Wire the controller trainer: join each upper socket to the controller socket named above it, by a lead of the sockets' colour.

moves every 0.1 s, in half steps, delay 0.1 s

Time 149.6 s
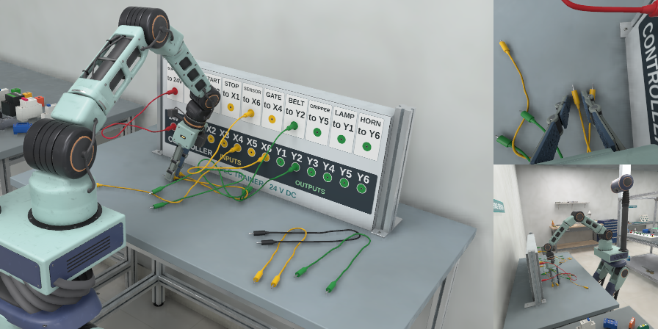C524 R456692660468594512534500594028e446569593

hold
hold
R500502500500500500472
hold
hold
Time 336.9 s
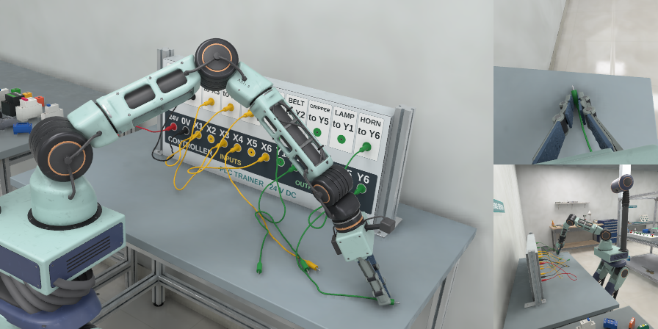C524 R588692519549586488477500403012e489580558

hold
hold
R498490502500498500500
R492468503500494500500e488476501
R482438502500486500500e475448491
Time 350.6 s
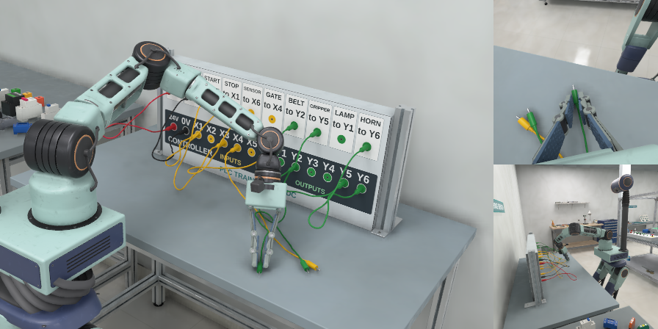C524 R521692547497587450400501506012e446595604

hold
hold
hold
R498490500
R494468497
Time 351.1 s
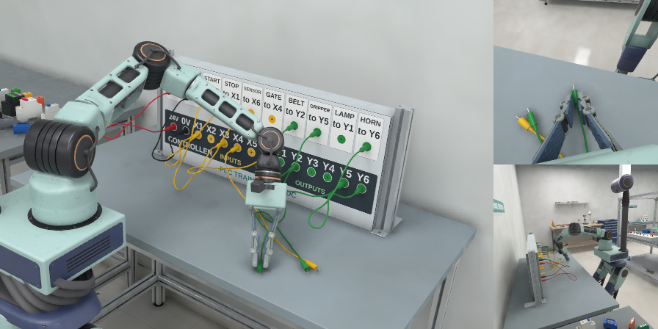C524 R522692547497587450400501506011e446595604

R481444492500494500500e468466500
R457432485500484500500
R442436481498474500500
R440448483498466502500
R443458487498462502500
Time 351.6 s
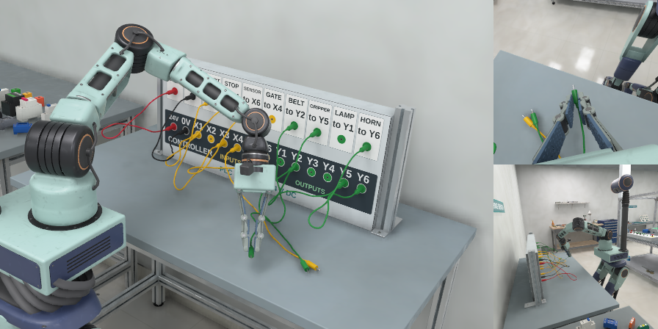C524 R514678544503587451400501495011e434583604

R446464494498464502500
R449466504498464500500
R452464515498462500500
R455466523498462502500
R460468530498462502500
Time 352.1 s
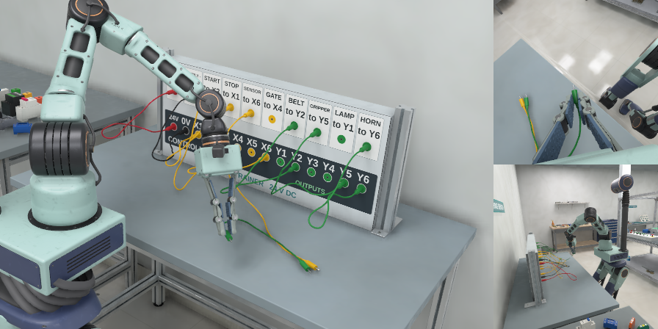C524 R499668544521587455408501460011e409566597

R468468535500464500500
R473468541500462500500
R479470544500462502500
R486470549498462500500
R492472549500464500500
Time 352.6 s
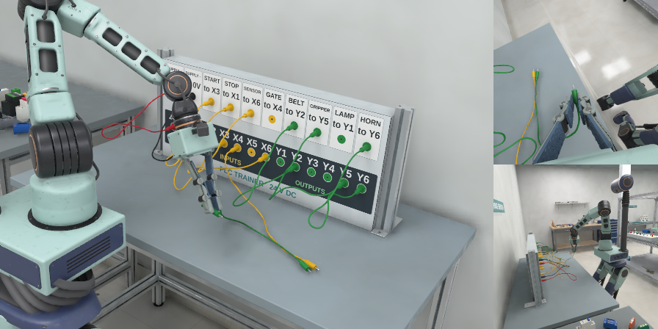C524 R491659555535587465429500430011e389556583

R498472550500462500500
R504474551500462500500
R510474551500462500500
R516476552500460500500
R521480549500460500500
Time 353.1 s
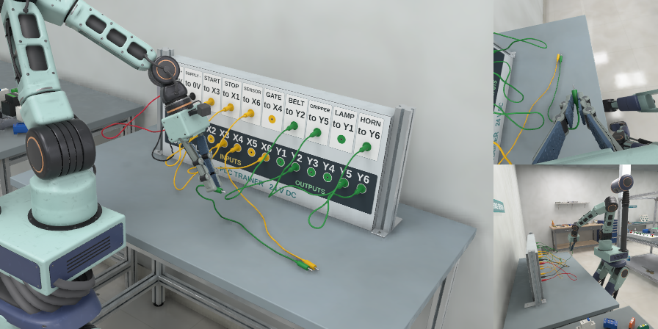C524 R490651568546586478457500410011e382549571

R523482549502462500500
R525486549502462500500
R529490550500460500500
R531494550500462500500
R531498548502462500500
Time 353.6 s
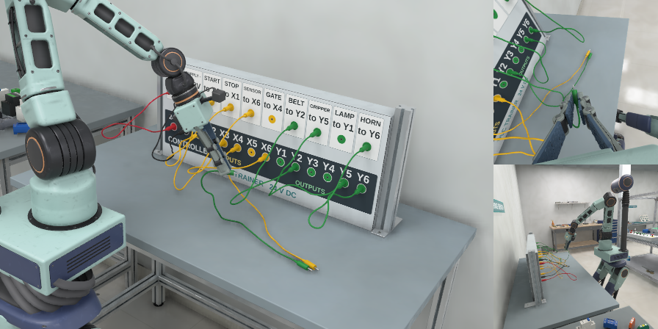C524 R497647582550587496493500400011e391540561

R531502548502462498500
R531506546502462498500
R531512548500462500500
R531514546500462500500
R529514546502462500500e572492488
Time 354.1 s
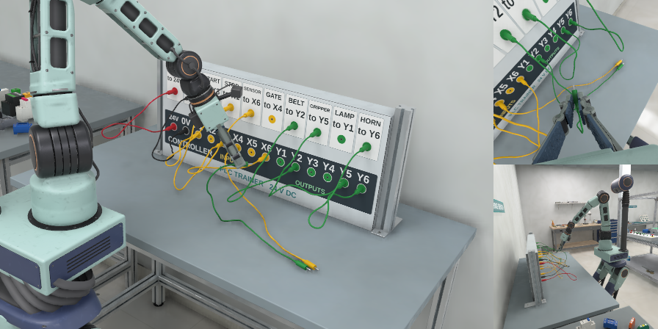C524 R505648595548586514528499404011e409533554

R527516543504462500500e567498494
R527518541502464500500
R529522542500464500500
R529522544502462500500e572512500
R529526548502462500500e574516502
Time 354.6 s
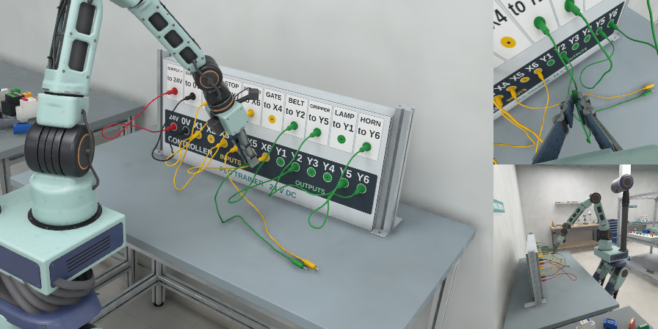C524 R513653606541586529559499419011e428534553

R534532554502462500500e581526509
R539536561502466500500
R541536565502478500500
R537532561500488500500
R529524546
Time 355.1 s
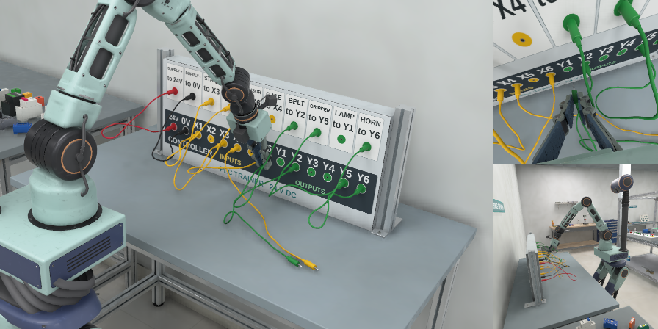C524 R523661621530586540580500441011e447541559

R519514528
R509506513
hold
hold
hold
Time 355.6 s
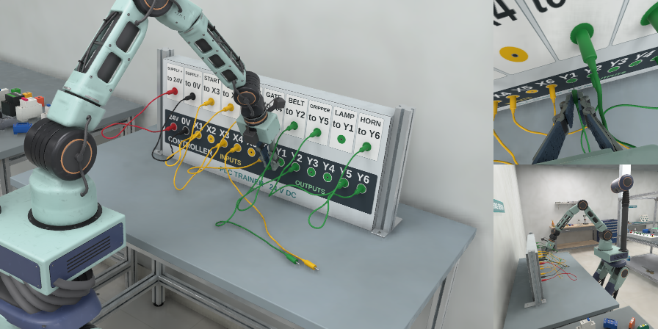C524 R528665628529586541582499442011e452546564

hold
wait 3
R502500504
R501500506
R503500508
R505500509
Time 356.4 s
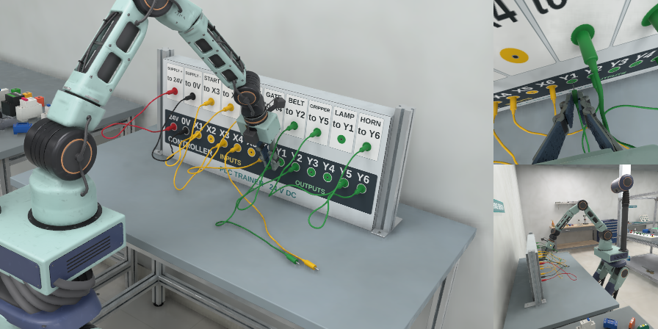C524 R528665629529586541582500442011e451546565

R507500509
R507500509
R507500509
R507500509
R507498511502500500500
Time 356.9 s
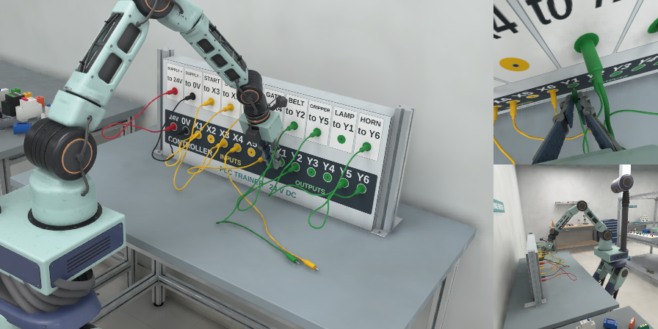C524 R530665631529587541582499442011e452548567

R509498511
hold
hold
hold
hold
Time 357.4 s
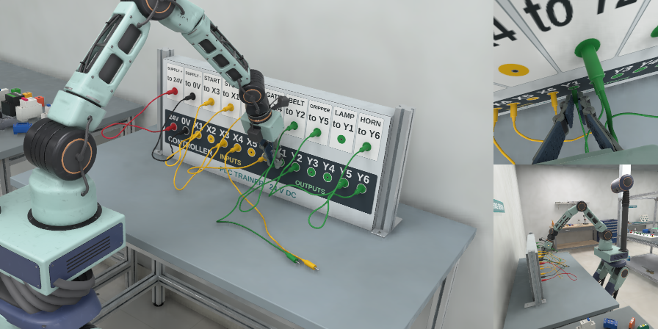C524 R530665632529587541582500442011e452549568

R507500509
R510500515
R514500520
R518500522
R519498526
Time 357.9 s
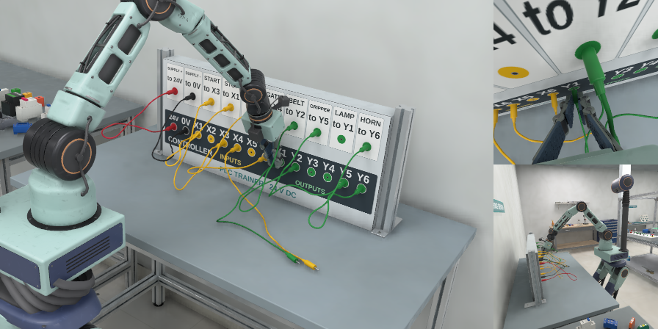C524 R531665633528587540582500442011e453549569

R521498529
R521498531
R522498533
R524496535504500496500
R524494537
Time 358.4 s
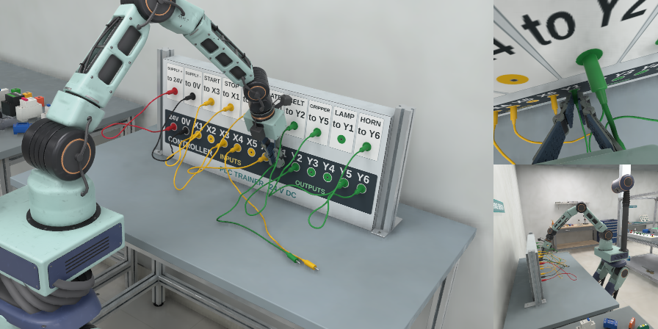C524 R531665634527588539582500443011e453551571

R513494524505502494500
R501494506
R498494502505500494500
hold
hold
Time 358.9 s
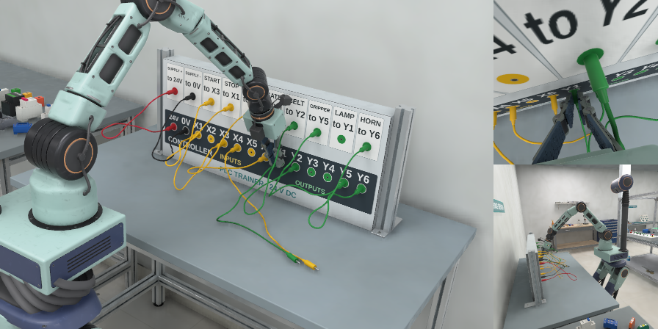C524 R531665634528588539582499442011e452550570

hold
hold
hold
hold
hold
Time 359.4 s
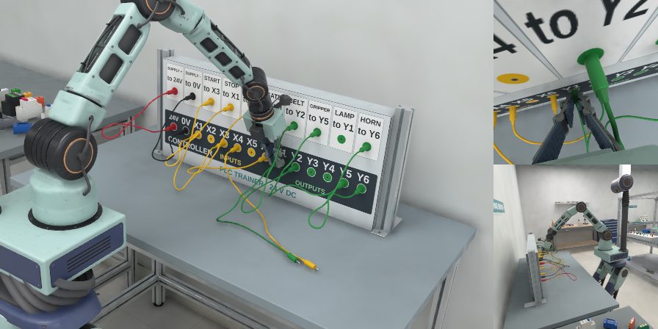C524 R531665634528588539582499442011e452550570

hold
hold
hold
hold
R500500500500500500500
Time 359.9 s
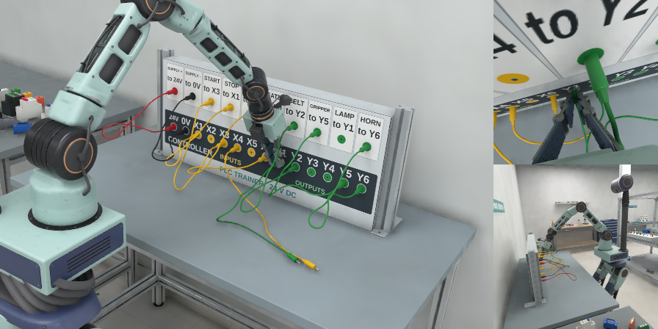C524 R531665634528588539582499442011e452550570

hold
hold
hold
R500500500500500500516
hold
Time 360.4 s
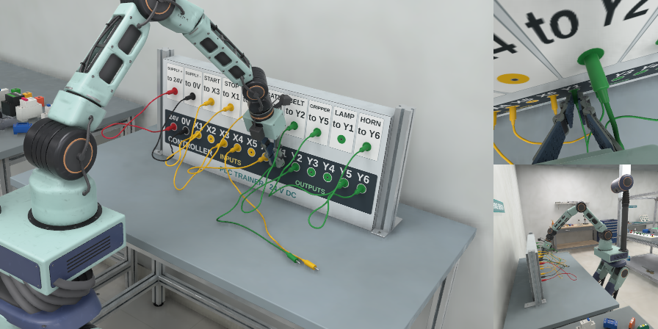C524 R531665634528588538582499442011e452550570

hold
hold
hold
R495486493502500500500
R487466486
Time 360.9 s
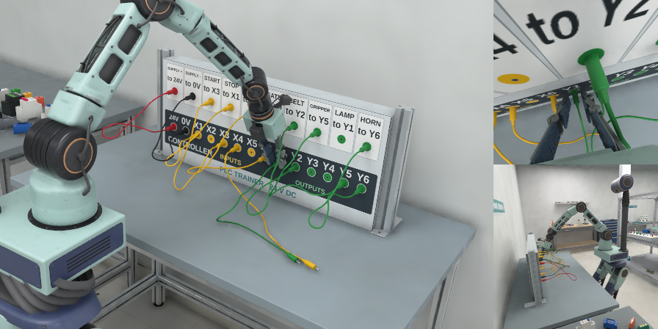C524 R531665634528588538582499442027e452550570

R475450469500506500500
R459446451498514502500
R452458440498524502500
R455476438498532504500
R456490443495538506500
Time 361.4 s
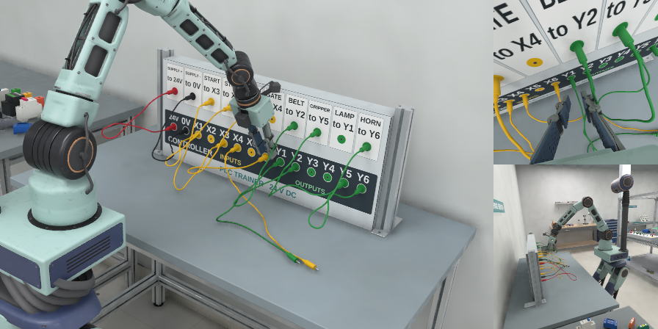C524 R522653622533588535573500432027e440540562

R456496445495538506500
R458500445495538506500
R458502443495540506500
R460502445496538504500e436498511
R458502443496538504500
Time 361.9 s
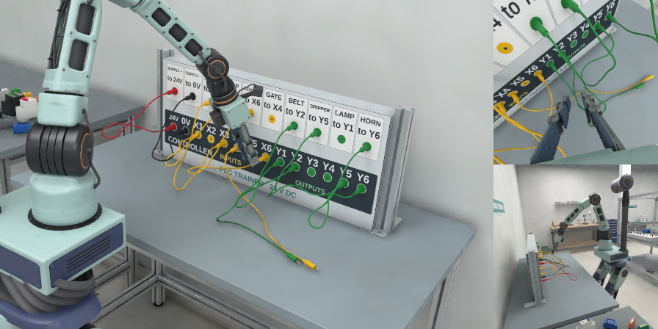C524 R511652607538590520545501411027e424536560

R460504443498538504500
R462504441498540504500
R466504442498538504500
R471504440498538504500
R477508435498538504500
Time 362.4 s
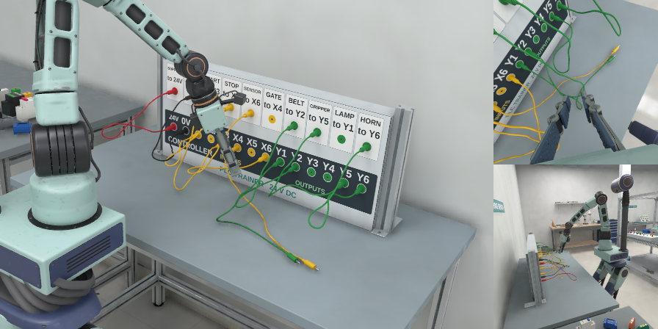C524 R501652592540592506512501401027e409536561

R489508436498538504500
R507512440498538504500
R527516443500538504500
R542518448500538502500
R549520455500536502500
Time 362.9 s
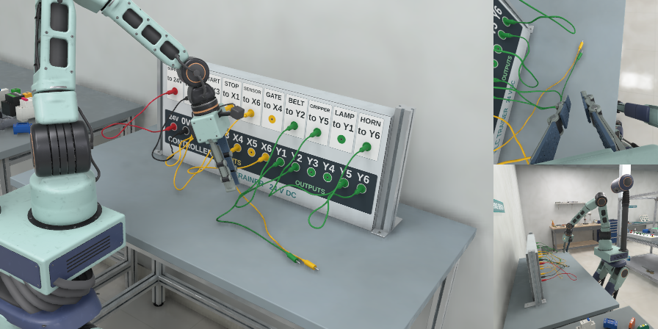C524 R502656575536593492476500403027e406539567

R554522464500536502500
R558522468500536502500
R559524473500538500500
R561526475500538500500e562556555
R561530479500536500500e565560552
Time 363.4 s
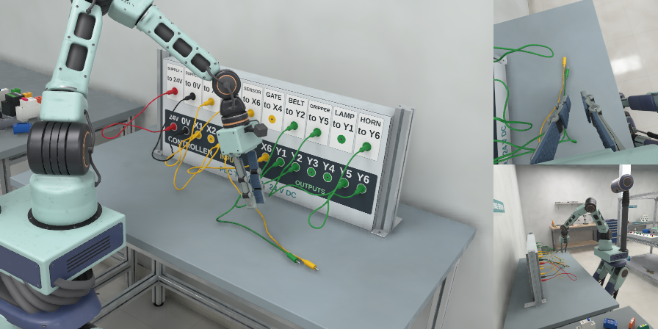C524 R518662566529593480444500417027e421549581

R563532481500536498500
R564540483502536498500
R566550483502536500500
R558560484502526500500
R542566487500514498500
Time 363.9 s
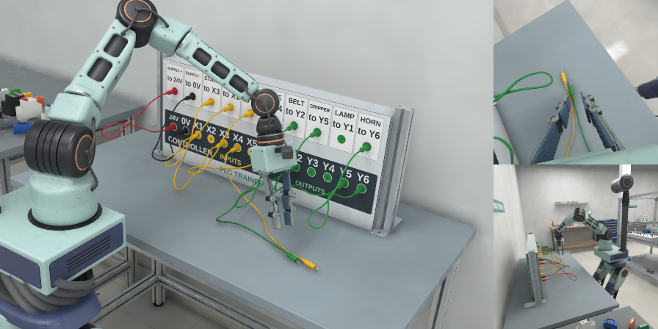C524 R535673561520594471420499440027e441567593

R525558489500506498500
R513542495
R504524496
hold
R500502500
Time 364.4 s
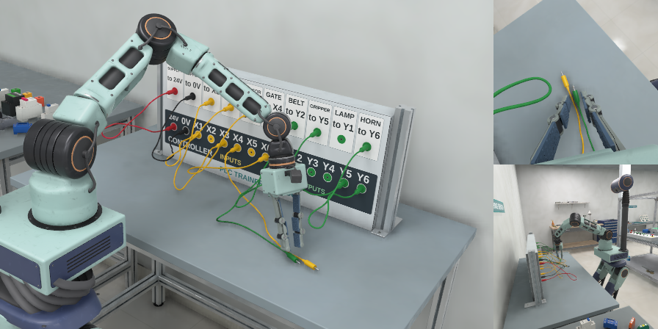C524 R540685559519594471417500444027e451576595

hold
hold
R500500500500500500492
R500506500502500500500
R500514500
R500518498
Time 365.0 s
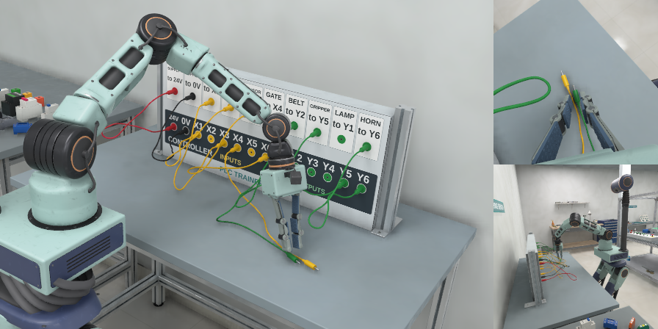C524 R540686559520594472417500444019e452576594

R500518500
R500514500
R500512500
R500508500
R500504502
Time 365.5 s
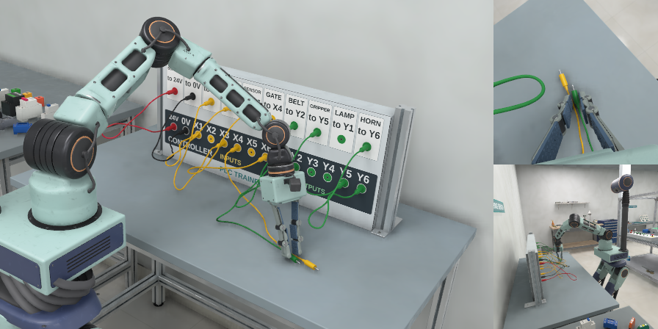C524 R540690559520594472417500444019e453578595

R500502502
hold
hold
hold
hold
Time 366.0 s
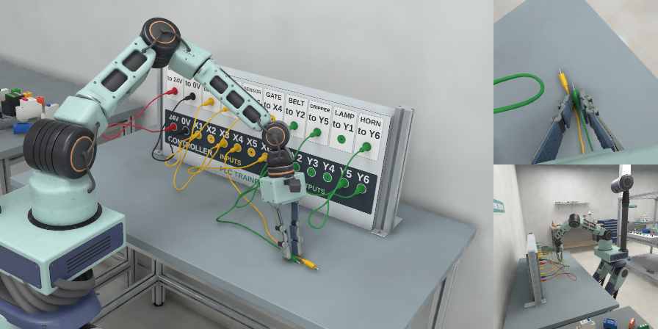C524 R540691559520594472417500444019e453578595

R500500500500500500492
hold
hold
hold
R500500498
R498498498500500502497
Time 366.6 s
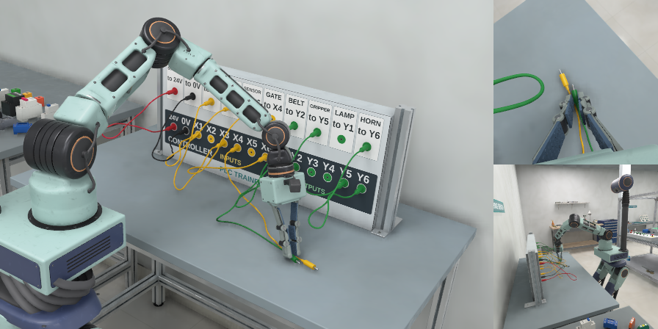C524 R540691559520594472417500444012e453578595

R493498493
R487498490
R481498488502500500496e490492501
R481500488500500500509e490492501
R485502490e494492499
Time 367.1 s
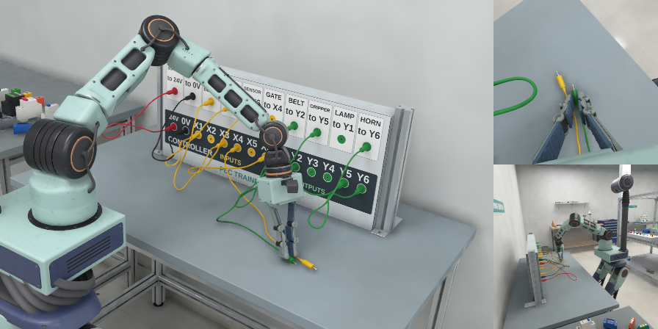C524 R537690557519594472417500444011e452577594

R493502495500500500500e496496500
R496502498
R498500498
hold
hold
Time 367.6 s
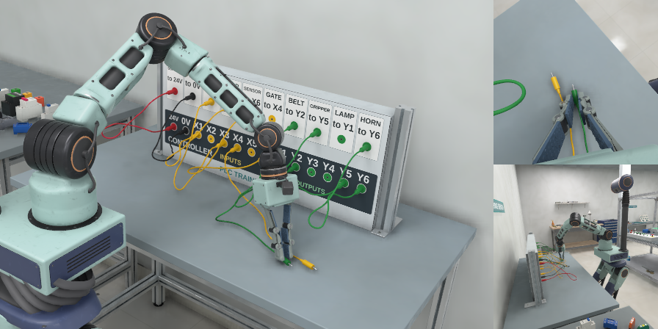C524 R535691555519594472417500444012e451576594

hold
R500500500500500500510
R500500500500500500508
hold
hold
R500502500
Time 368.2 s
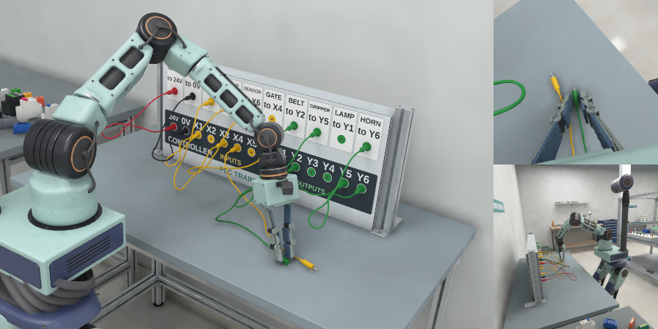C524 R535691555519594472417500444020e451576594

R500506502
R500508502
R500506500
R500504500
hold
hold
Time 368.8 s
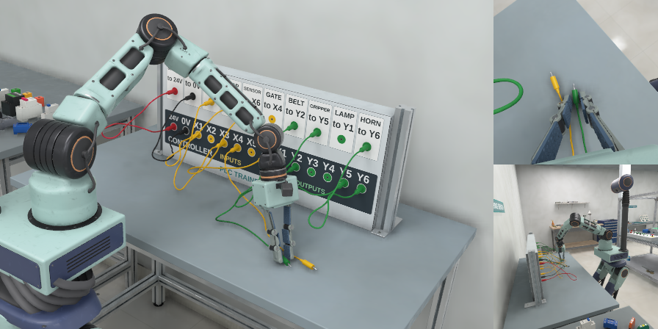C524 R535692556519594472417500444020e452576594

hold
R500504500500500500490
R500504500500500500490
R500504500500500500490
R502504500498500500486
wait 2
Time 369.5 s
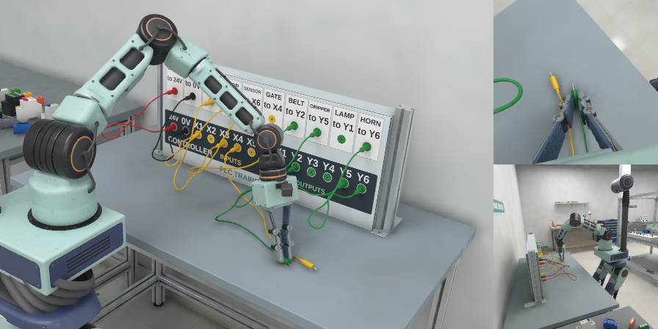C524 R535692556519594471417500444012e452577595

hold
hold
R500492500500496500500
R498470500500490500500
R494448501500482500500
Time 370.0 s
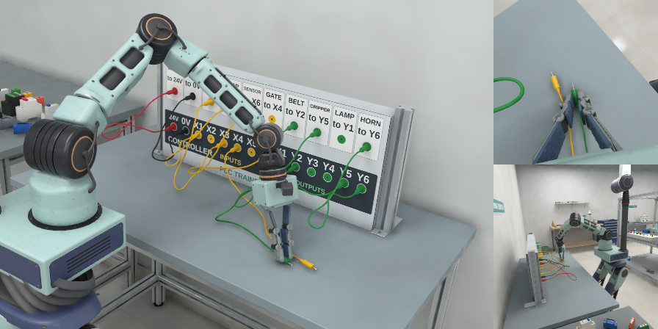C524 R535691556520594472419500442011e451576594

R492438503500472500500
R493440507500466500500
R493446505500464500500
R495454506500464502500
R497456508500462502500
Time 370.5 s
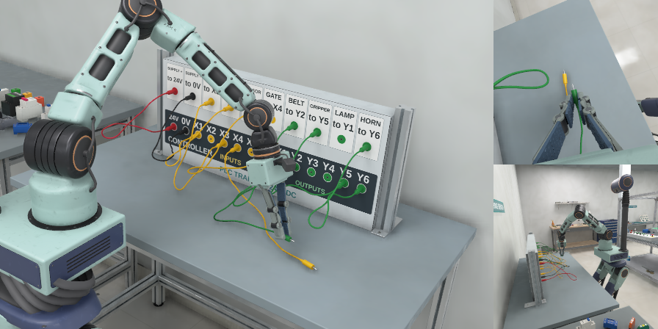C524 R533675557527594479438500422011e444561587

R497458508500462500500
R497462508500462500500
R499464508500462500500
R501466508500464500500
R503466510500464500500
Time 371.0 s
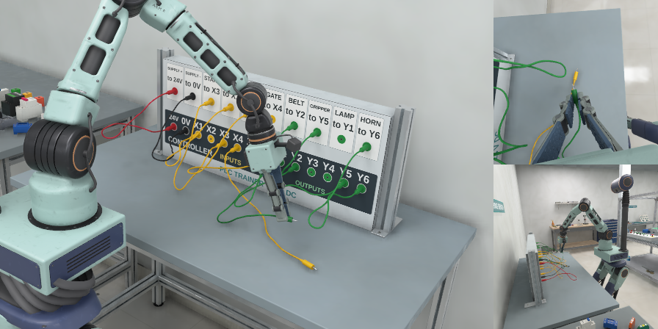C524 R533665559532594489469500405011e440547573

R503464512500462500500
R503466510500462500500
R505468511500462500500
R509468513500462500500
R508466515502462500500
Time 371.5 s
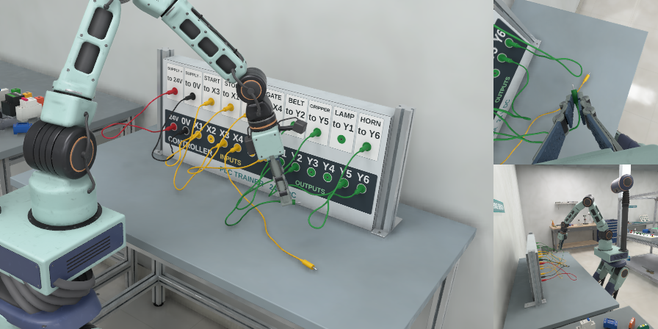C524 R534656562534594501504499400011e439539560

R510466515502462498500
R512468515500464498500
R514470520500464500500
R516470522500462500500
R520468522502462500500
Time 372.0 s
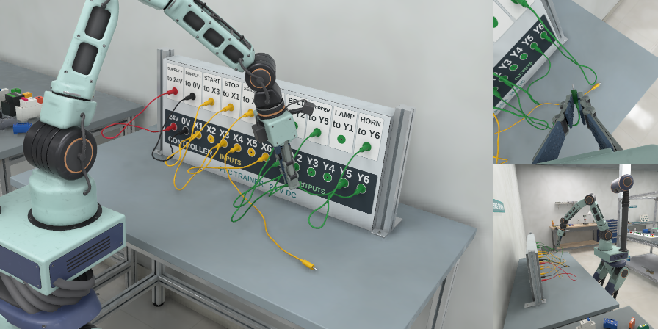C524 R537647567532594513539499408011e440535549

R521468525502464500500e517504496
R525470531500462500500
R530472538500462498500
R541470547502464498500
R552474560502466500500
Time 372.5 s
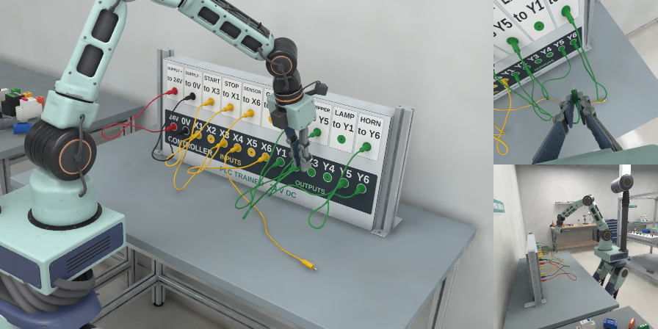C524 R544638575526594523568499427011e445536548

R560480575500470500500
R565490584500478498500
R561496581502488498500
R554500575502494498500
R542502557
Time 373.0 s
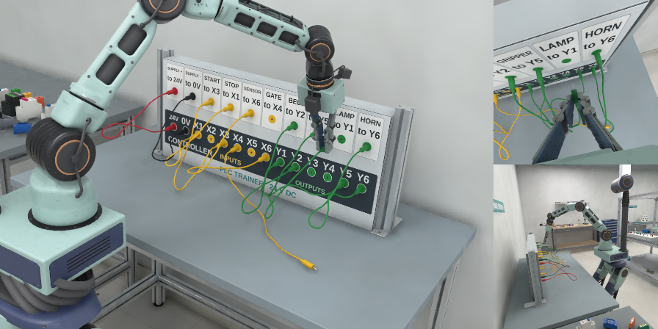C524 R559635595519594528582500443011e461547557

R528500539
R517500524
hold
R502500502
hold
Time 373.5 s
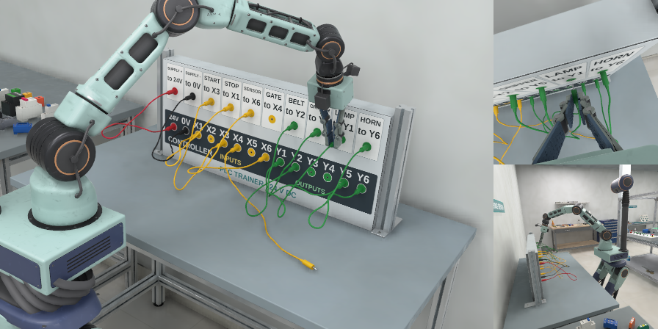C524 R565635603520594529582500443011e467554561

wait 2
R500498502
R502496502
R504496504
R505498507
R505500509
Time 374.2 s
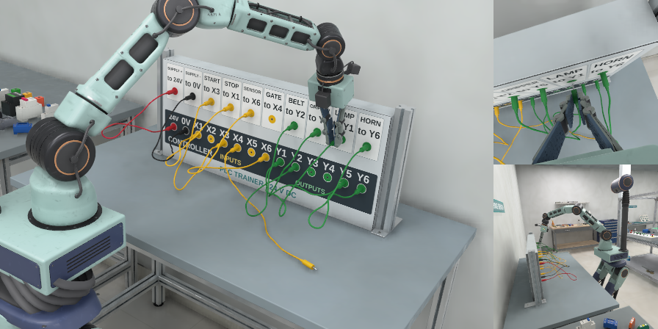C524 R565635604520594529582500443011e467555561

R507500511
R507500509
R507500509
R511500513
R512500517
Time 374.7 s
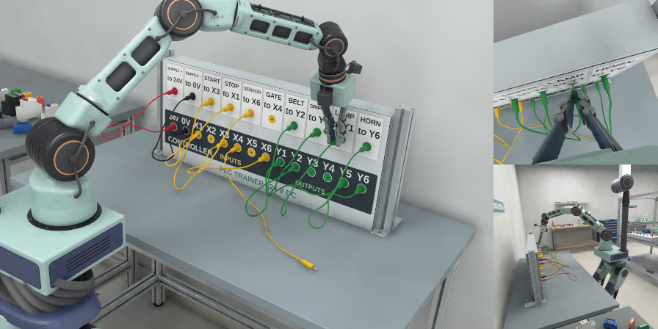C524 R566635605519594528582500443011e469557562

hold
R507496509
hold
hold
R505496509
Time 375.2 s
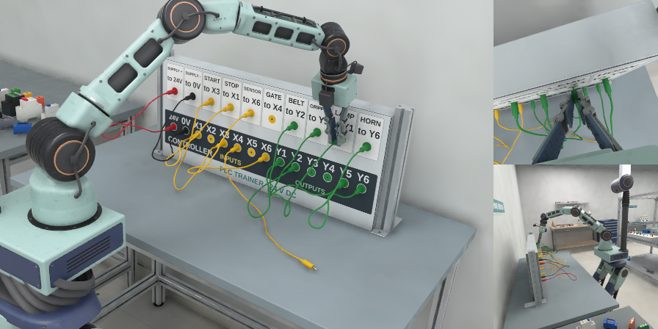C524 R567635607519594528582500443011e470558563

R509496513
R514496520
R515496524
R519496526
R521496531
